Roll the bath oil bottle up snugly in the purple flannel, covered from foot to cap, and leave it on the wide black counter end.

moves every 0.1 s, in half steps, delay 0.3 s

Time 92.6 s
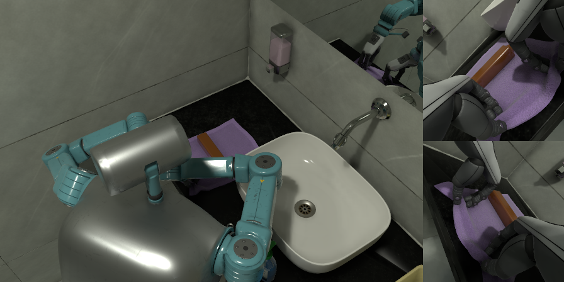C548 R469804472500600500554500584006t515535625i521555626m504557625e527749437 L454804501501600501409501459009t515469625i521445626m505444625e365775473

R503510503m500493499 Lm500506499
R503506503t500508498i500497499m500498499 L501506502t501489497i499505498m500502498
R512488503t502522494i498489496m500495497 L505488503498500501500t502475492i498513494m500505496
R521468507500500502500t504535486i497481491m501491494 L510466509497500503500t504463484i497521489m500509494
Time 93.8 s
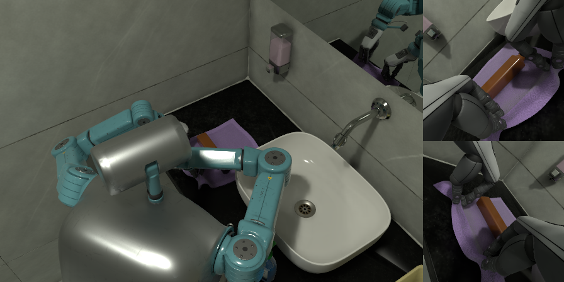C548 R475795474499600499554502584001t515536626i521550626m505554626e533743436 L458795503499600499409499459001t516467625i521451625m509450625e371773479

R500500498 Lt505460480i496526485
R510486502499500504500 L509486506499500504500
R523468507496500507500e529466490 L520466513496500507500m500513493
R534456512496500509500e538456486 L532456520493500511500
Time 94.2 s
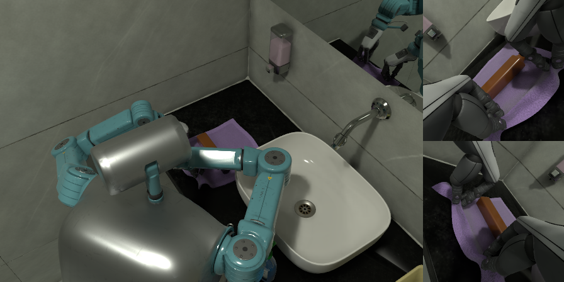C548 R475795474499600499554502584001t515536626i521551626m505554626e533743436 L458795503499600499409499459001t516466625i522451625m505450625e371773479

R541454518494500509500 L538454523495500511500
R548462524493498511500 L545460527495500511500
R553468527493498513500 L550468530493500513500
R557482528493500513500 L554482533492500515500
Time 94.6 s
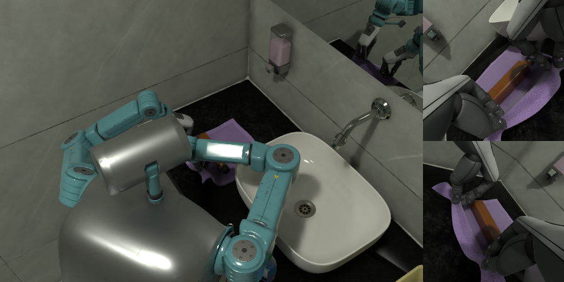C548 R481786477493600496554507584001t515536626i521551626m505553626e540736433 L464786507493600495409491459001t516466625i522450625m505451625e383769485

R559498530490500514500 L558496534494500515500
R559516530490500516500 L556514534492500517500
R557528530490500516500 L554528533492500517500
R551538526490500516500 L548538530492500517500
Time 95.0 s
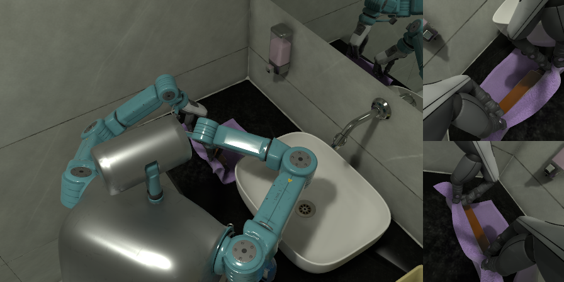C548 R492782483483598491552517583001t515536626i521550626m505553626e550736428 L475782513483598490411480460001t516467625i522451625m505451625e401762490

R544542523492500515500 L541542526494500515500
R537544517493500513500 L532542522495500511500
R528542513494500509500 L524540518496500509500
R517530508 L514530511
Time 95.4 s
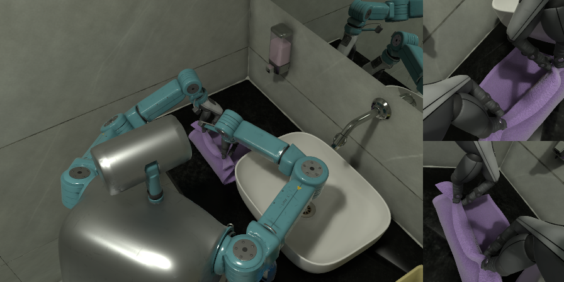C548 R502789488471594484550529582001t515535626i521550626m505553626e556742424 L485789518471594483414467462001t516467625i522451625m505451625e417758490

hold
R502504499500500500500
hold
hold
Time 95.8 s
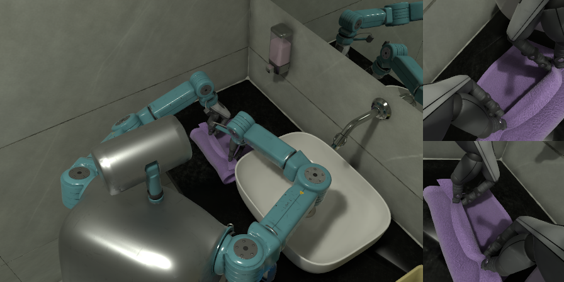C548 R505794490467593482548533581001t515535626i521550626m505553626e557745423 L488794520468593481415463462001t516467625i522451625m505451625e423758488

R504502501t505541480i497475487m500486493 L501504504t503462483i496524487m500510494
R508502502t503527489i499487494m500495496 L504502507t501482494i499504498m499493500
R510502502t501503497i500507500m500508499 L506502508t499516501i500472503m498473502
R508498502t499489499i499516501m501513500 L505500505t498536500i500455500m499457501
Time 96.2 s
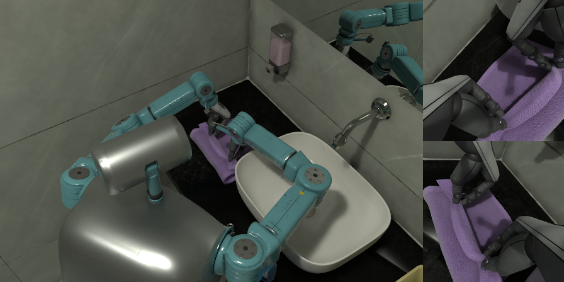C548 R505794490467593482549533581001t515535626i521550626m504553626e557745422 L489794520468593481415463462001t516467625i522451625m506451625e423758488

R507476504501500496500t499486499i497517499m500515500 L505484503502500499500t498542499i499458498m498464500
R505448503504500491500t499487500i498515499 L503466503503500495500t499531496m499479498
R503430503507496489500t500495500i499506499m500504500 L503454503504500493500t500510498i499493498m499492498
R506424501509494490500t500499500i500501500 L502452500504500493500t500499500i500499500
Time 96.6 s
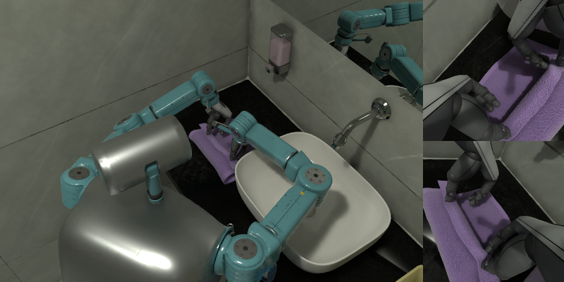C548 R507793491468593482549533581021t515528624i522564626m504566626e557744422 L490793522468593482415463462070t515496626i522410627m505411627e424756488

R510420494511484488500t500501500 L501458494507500489500
R511418486513474487500 L499466487508500485500
R515420481513468489500 L493482476510498482500
R520428478513468489500 L489498469511496480500
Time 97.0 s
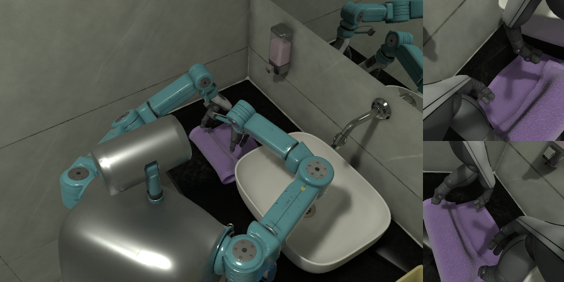C548 R509777491477596487546523586031t515523624i521570625m504570626e558735422 L491784522474595485413470461086t515505624i521403625m504403625e422754490

R525438473512466491500 L486510464511494478500
R531446466511464490500 L486512462511494478500e438542494
R536452461511464490500 L485514459511496478500
R539456456508464492500 L485514459511496478500
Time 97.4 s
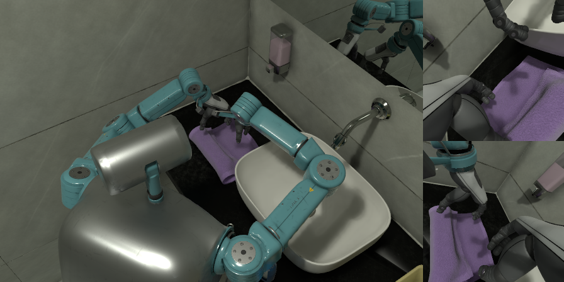C548 R513761486487599492526511596030t515524624i521569625m504570626e564728415 L489782516488599493411487456085t515504624i521403625m504403625e411762490

R544462455506466491500 L486514462511496480500
R544466455506466491500 L489512467508496481500
R536472461506472493500 L492510473508496485500
R527480471503480497500 L492508480507498489500
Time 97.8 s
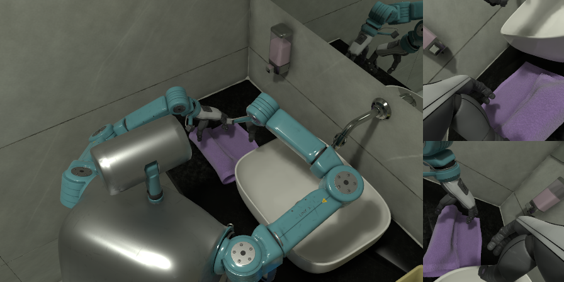C548 R522752478496600497500503600030t515524624i521569625m504570626e572726404 L487785508504600503412505453085t515504624i521403625m504403625e399770487

R516490485500488498500 L496504489
L499502498500500498500
R500500500500500500500 L500500500
hold
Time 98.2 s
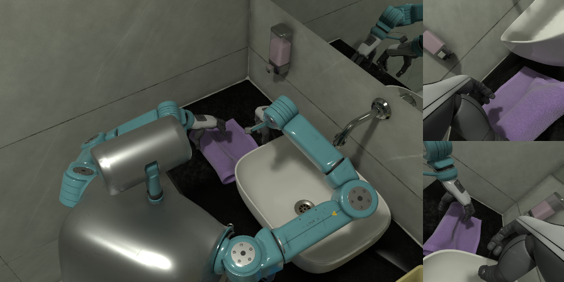C548 R528747471500600500484500599030t515524624i521569625m504570626e576726396 L486787504513599507414515452085t515504624i521403625m504403625e394775484

L500504500500500498500t500497500i500503500m500503500
L502524500504500493500t500495500i500505500m500505500
L504546501508500485500t500495500m500505500
L503556503508500483500t500495500i500505500m500505500
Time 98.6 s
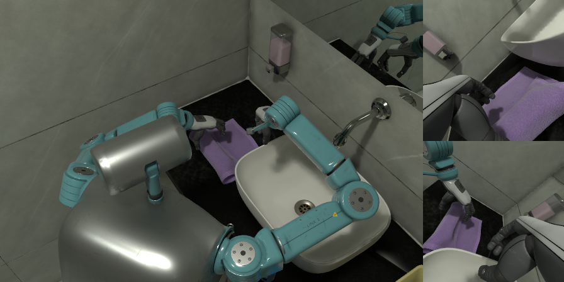C548 R528747471500600500484500599030t515524624i521569625m504570626e577726396 L486787504513599507414515452084t515503624i521404625m504404625e393775484

L503550503508500483500t500495500i500505500m500505500
L502530500507500489500t500495500i500505500m500505500
L500510500t500495500i500505500m500505500
Lt500496500i500505500m500505500
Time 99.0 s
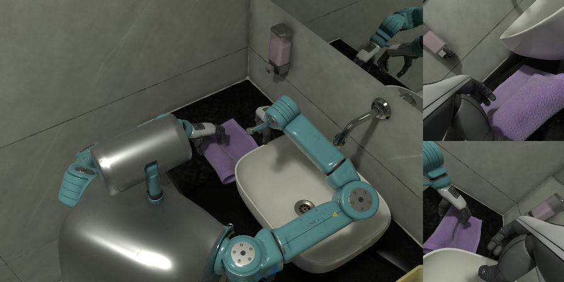C548 R528747471500600500484500599030t515524624i521569625m504570626e576726396 L487797504524596513416527453070t515496624i521411625m504411625e387782478

Lt500496500i500505500m500505500
Lt500496500i500505500m500505500
Lt500496500i500505500m500505500
Lt500496500i500505500m500505500
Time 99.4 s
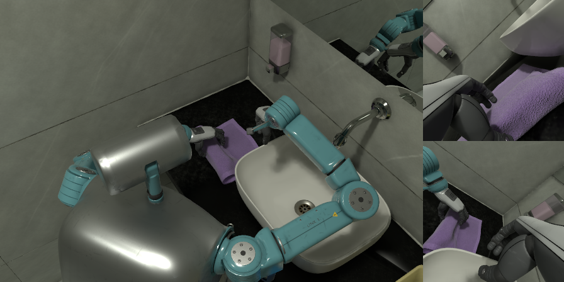C548 R528747471500600500484500599030t515524624i521569625m504570626e576726396 L487798504526596514417530453059t515491624i521417625m504417625e386783477

Lt500496500i500505500m500505500
Lt500496500i500505500m500505500
Lt500495500i500505500m500505500
Li500505500m500505500
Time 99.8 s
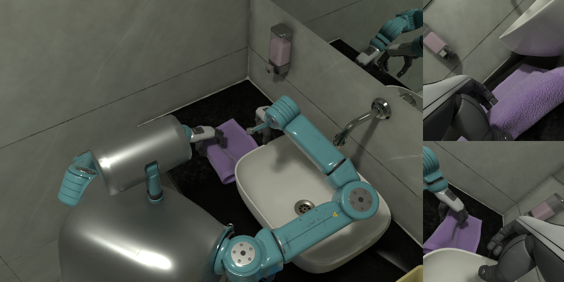C548 R528747471500600500484500599030t515524624i521569625m504570626e576726396 L487798504526596514417529453049t515488624i521423625m504423625e386783477

L500502500t500499500i500506500m500505500
Li500506500m500505500
L500502500500500502500i500507500m500506500
L500500500496500509500t500498500i500508500m500506500
L502498500490500518500i500503499m500507499
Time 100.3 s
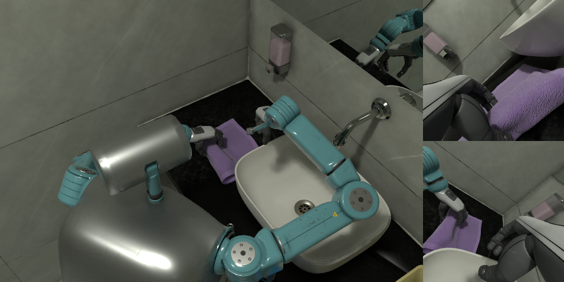C548 R528747471500600500484500599030t515524624i521569625m504570626e576726396 L487798504526596514417530453047t515489625i521427626m504427626e386783477

L501498502486500525500t500498500m500507499
L503498503483500529500m500504499
L504496501482500531500t501488499i500511498m500505498
L504496501482500531500t501478497i499517496m500508497
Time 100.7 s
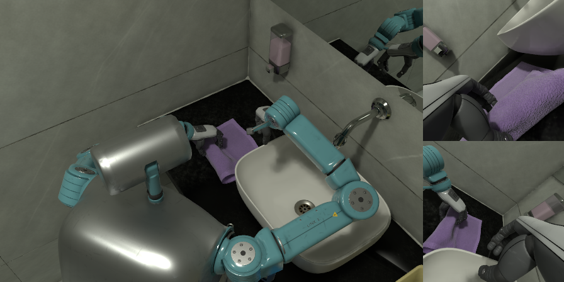C548 R528747471500600500484500599030t515524624i521569625m504570626e576726396 L487798504515599508414517452045t515491625i521430626m504431626e392780480

L504496501484500531500t502470494i499520494m500510496
L503496503484500531500i499520494
L503498503482500533500t502470494m500510496
L503498503482500533500i499520494
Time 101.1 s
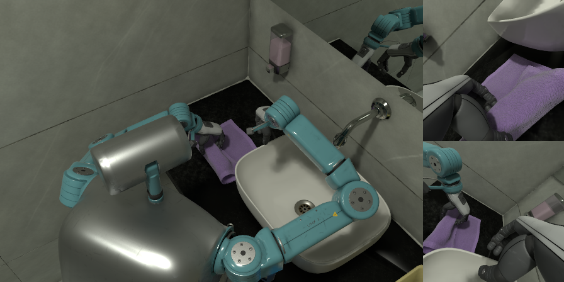C548 R528747471500600500484500599030t515524624i521569625m504570626e576726396 L487798504492600495413491451041t515489624i521432625m504433625e403774485

L503500503482500531500i499521494m500511497
L504502501484500531500t503469494
L504504501484500531500m501512496
L504504501482500533500i499522493e558456499
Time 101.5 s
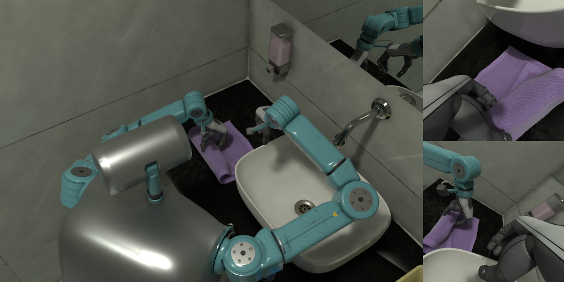C548 R528747471500600500484500599030t515524624i521569625m504570626e576726396 L487797504469594482418465454041t514489624i521433626m504433626e415767487

L503506503482500531500t504468494e556448497
L501506502485500529500m500512496
L500506500488500526500e550462487
R500500500 L502504500492500519500
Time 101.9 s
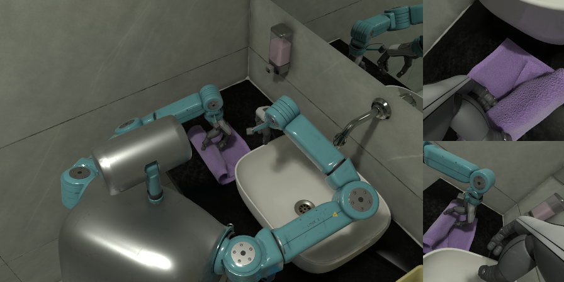C548 R528747471500600500484500599030t515524624i521569625m504570626e576726396 L487798504449581471429441461041t513489624i522433626m505433626e428758487

L500502502496500509500
L500500500
Lm500513496
hold
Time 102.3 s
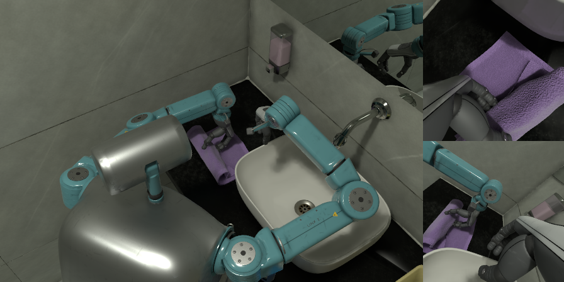C548 R528747471500600500484500599030t515524624i521569625m504570626e576726396 L486798504439571465438429465041t514489624i522433626m504433626e436752484

Lm500512496
L511498507503500495500t502478497i499510497m500502498
L520496513507500487500t502498501i500487501m500484500
L524494512510500482500t501512501i500472500m500476500
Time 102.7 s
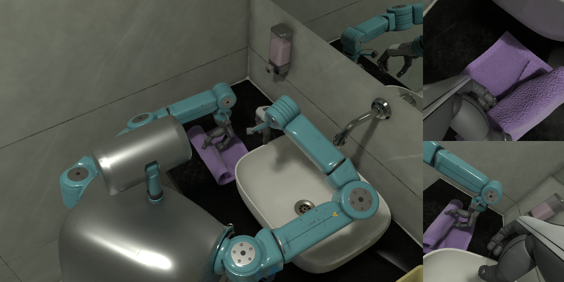C548 R528747471500600500484500599030t515524624i521569625m504570626e576726396 L487798504439571465438429465041t514489624i521433626m504433626e436752484

L520494511514500477500t501516500i500471499m500478500
L514492510515500473500t501514499i500482498m500483499
L511488507515500471500t500505499i500491498m500491499
L504480501516500469500i500496498m500496499
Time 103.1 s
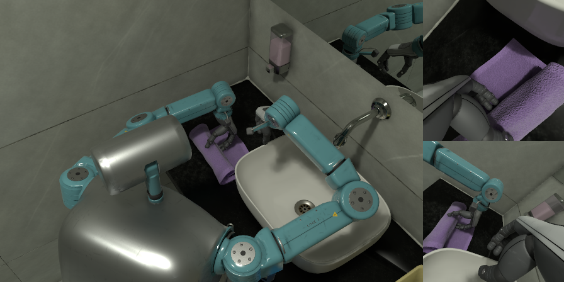C548 R528747471500600500484500599030t515524624i521569625m504570626e576726396 L491798507448580471430440461072t515498625i521410627m504411627e433753485

L497470497516500467500i500500499e432514519
L493470496518500467500i500501500
L493472496518500467500i500502501
L493480494518500467500
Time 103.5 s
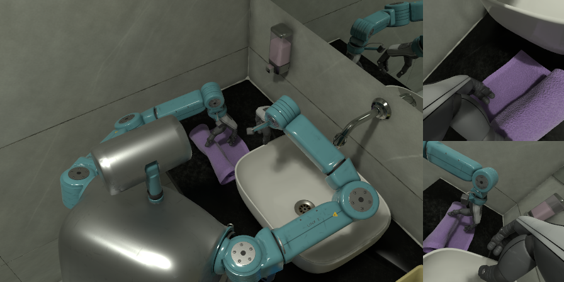C548 R528747471500600500484500599030t515524624i521569625m504570626e576726396 L493794508468593482419463455086t515503625i521402625m504403625e421757489

L493484496518500467500
L493490496516500467500
L493492496516500469500
L493494494514500475500
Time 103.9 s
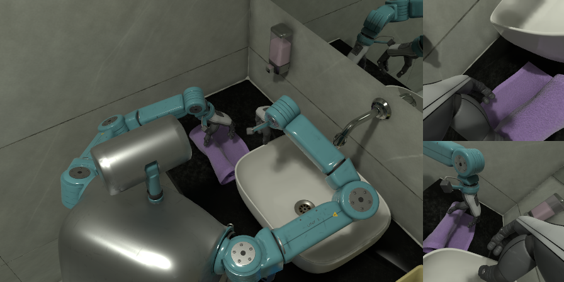C548 R528747471500600500484500599030t515524624i521569625m504570626e576726396 L492789507492600496413491451085t515503625i521403626m504403625e407761490

L495494497511500480500
L498498500505500489500
L500500500501500496500
hold
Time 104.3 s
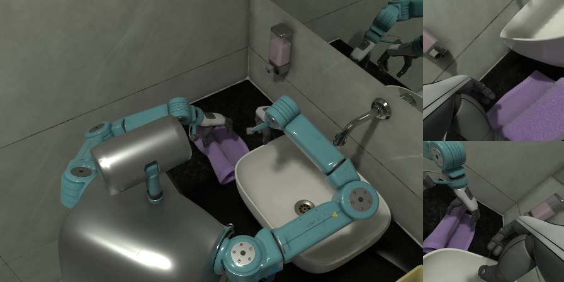C548 R528747471500600500484500599030t515524624i521569625m504570626e576726396 L492788507511599507414513452085t515503625i521404626m504403625e397767488

hold
L485516492500500498500t500498500i500502500m500503500
L473530485503500497500t500496500i500504500m500505500
L476536488506500491500t500496500i500504500m500505500
L489534493508500485500t500496500i500504500m500505500
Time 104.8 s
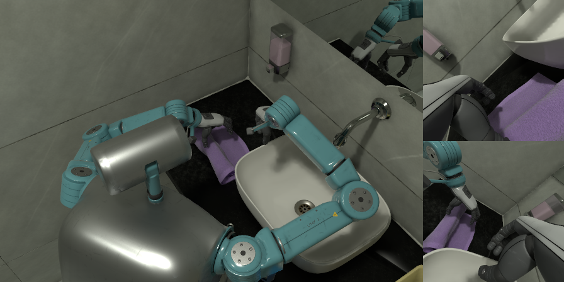C548 R528747471500600500484500599030t515524624i521569625m504570626e576726396 L492788507513599507414515452085t515503625i521404626m504403625e395768487

L497532497508500483500t500496500i500504500m500505500
L498526500507500487500t500496500i500504500m500505500
L498514500504500493500t500496500i500504500m500505500
Lt500496500i500504500m500505500
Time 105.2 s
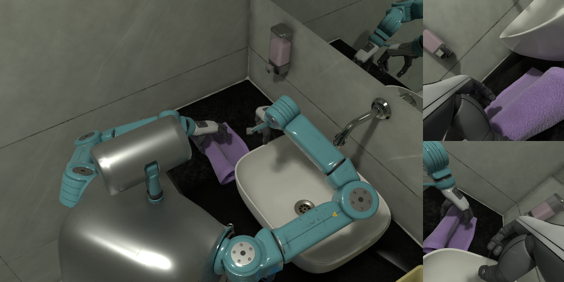C548 R528747471500600500484500599030t515524624i521569625m504570626e576726396 L488795505521597512415524452074t515498625i521409626m504409625e386774483

L500500500t500496500i500504500m500505500
Lt500496500i500504500m500505500
Lt500496500i500505500m500505500
Lt500496500i500504500m500505500
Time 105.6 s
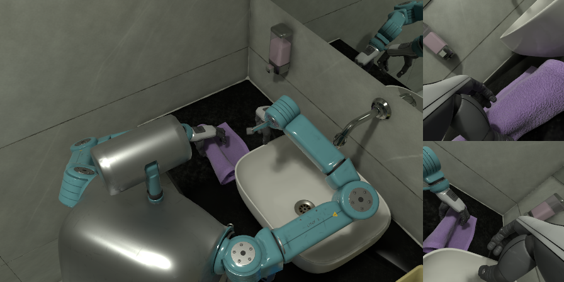C548 R528747471500600500484500599030t515524624i521569625m504570626e576726396 L488798505525596514417529453064t515494625i521414626m504416625e385776482

Lt500496500i500505500m500505500
Lt500496500i500505500m500505500
Lt500495500i500505500m500505500
Lt500495500i500505500m500505500
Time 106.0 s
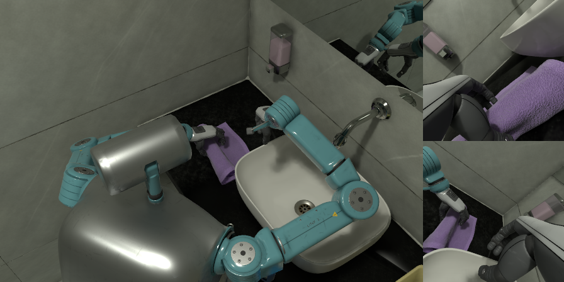C548 R528747471500600500484500599030t515524624i521569625m504570626e576726396 L488798505525596514417529453054t515490624i521420626m504423625e385776482

Lt500495500i500506500m500505500
Lt500495500i500506500m500505500
L502498500496500507500t500495500i500506500m500506500
L504498501490500516500t500494500i500506500m500506500
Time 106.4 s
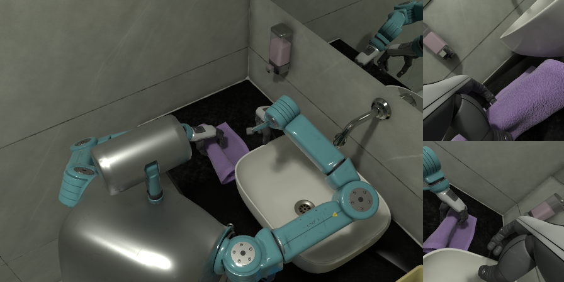C548 R528747471500600500484500599030t515524624i521569625m504570626e576726396 L488798505525596514417529453045t515488625i521426626m504428625e385776482

L503498503486500525500t500499500i500506500m500507500
L503496503485500529500i500507500m500503499
L503494503482500531500i500508499
L503496503482500533500t500497500i500509499
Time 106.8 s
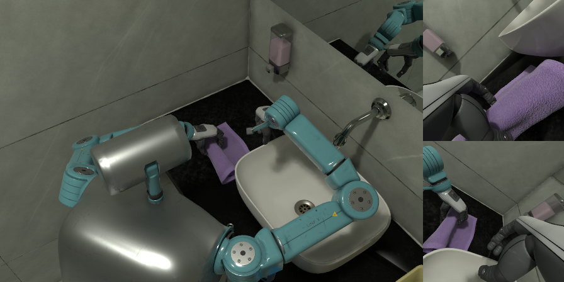C548 R528747471500600500484500599030t515524624i521569625m504570626e576726396 L488797505518598510415520452042t515488625i521431626m504431627e390773484

L505498503482500533500t501492500i500507498m500504499
L506498501484500533500t501481498i499513496m500507498
L503498503484500533500t502471495i499518493m500510496
L503500503482500531500t502468494i499520492m501510496
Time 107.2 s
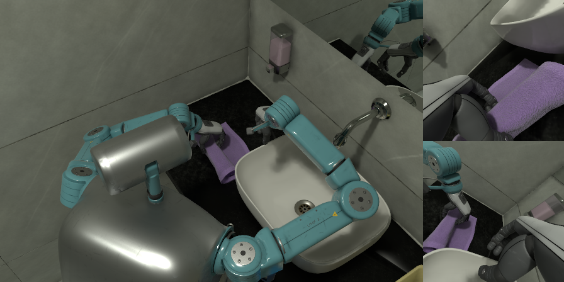C548 R528747471500600500484500599030t515524624i521569625m504570626e576726396 L488797505495600497413494451043t515492625i521435627m504433626e401767489

L503502503482500531500t502469494i499521492m501511496
L504504501482500533500t502469494
L504506501484500533500
L503506503484500531500i498522492m500512496
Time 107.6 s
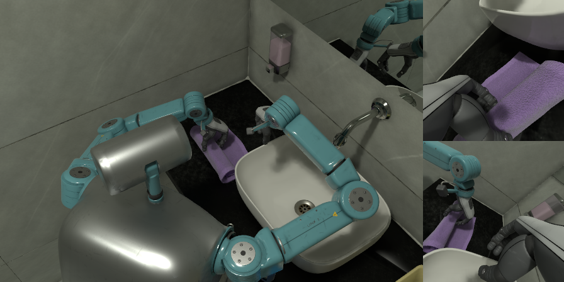C548 R528747471500600500484500599030t515524624i521569625m504570626e576726396 L488797505470594482418465454039t515489624i522435626m504434626e414760490

L503506503484500531500
L503508503485500529500
L501508502486500523500
L500506500490500518500t503469494
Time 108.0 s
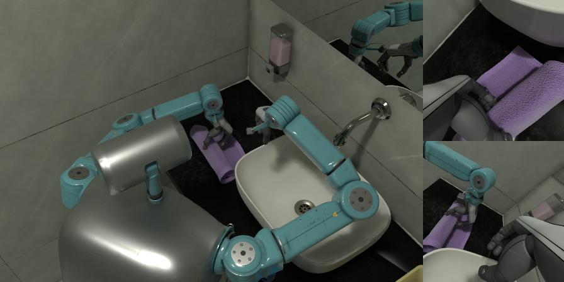C548 R528747471500600500484500599030t515524624i521569625m504570626e576726396 L488797505451583472428444460039t514489624i521435626m504434626e429754487

hold
hold
hold
L511500507503500495500
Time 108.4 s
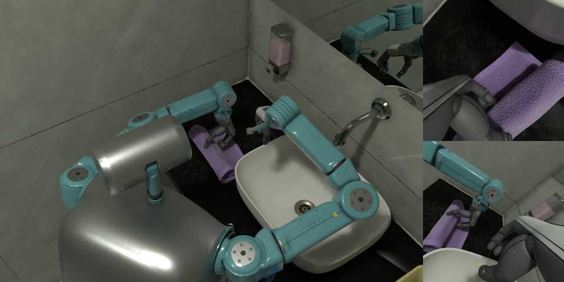C548 R528747471500600500484500599030t515524624i521569625m504570626e576726396 L488798505439571465438430466039t515489624i521435626m504434626e438751483

L522498513507500487500t502480498i500510497m500502498
L523496514510500482500t501499501i500486501m500483500
L520494511514500477500t500513500i500470499m500475500
L515490508515500473500t500517499i500470498m500477500e452510522
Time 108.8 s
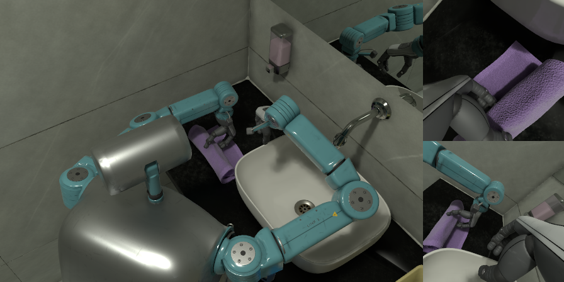C548 R528747471500600500484500599030t515524624i521569625m504570626e576726396 L489798506441573466436432465038t515488624i521435626m504434626e439751483

L511486507515500471500t500515499m500483499
L503478503516500469500t500506499i500494499m500492499
L497472497518500467500t500501500
L493470496518500467500
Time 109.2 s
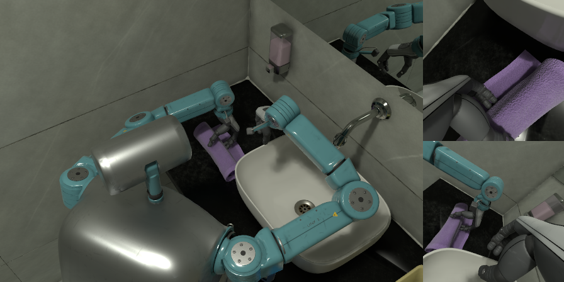C548 R528747471500600500484500599030t515524624i521569625m504570626e576726396 L494796508454585475426448459078t515500624i521405625m504409626e430753487

L491472494518500467500
L491480494518500467500
L491486494516500467500
L491490496516500467500
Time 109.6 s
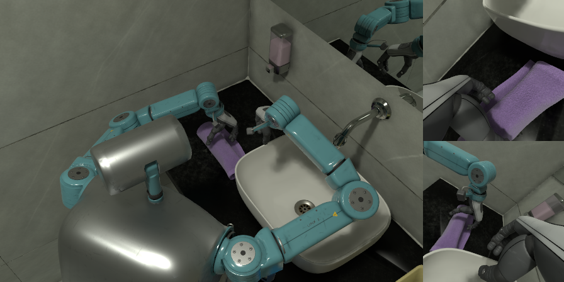C548 R528747471500600500484500599030t515524624i521569625m504570626e576726396 L494791508476596487416473453085t515504624i521403625m504404625e415757490

L491492496516500467500
L493496494515500473500
L495496497511500480500
hold
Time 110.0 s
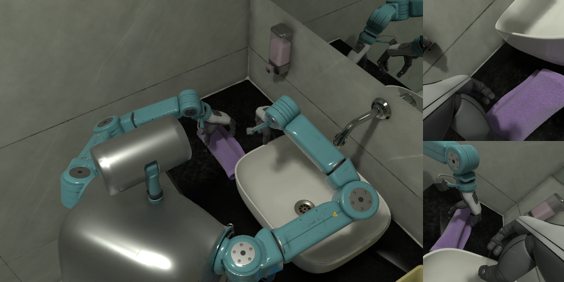C548 R528747471500600500484500599030t515524624i521569625m504570626e576726396 L493788508501600500413501451085t515503624i521403625m504403625e401764489

hold
L500500500500500500500
hold
L500504500500500498500t500496500i500504500m500503500
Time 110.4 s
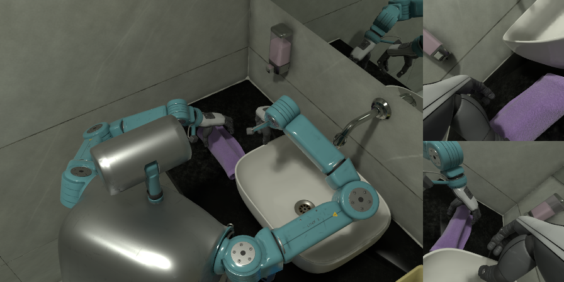C548 R528747471500600500484500599030t515524624i521569625m504570626e576726396 L493788508513599507414515452085t515503624i521403625m504403625e397766488

L500522500504500493500t500494500i500507500m500505500
L500540500508500485500t500494500m500505500
L498548500510500484500t500495500i500506500m500505500e466534480
L498542500510500484500t500495500i500507500m500505500e470530481
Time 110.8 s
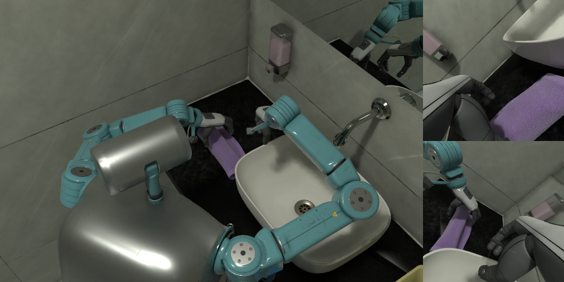C548 R528747471500600500484500599030t515524624i521569625m504570626e576726396 L493789508515598508414517452078t515500624i521407625m504406625e395768487

L500526498t500495500i500506500m500505500
L500510498501500496500t500495500i500506500m500505500
Lt500495500i500506500m500505500
Lt500495500i500506500m500505500
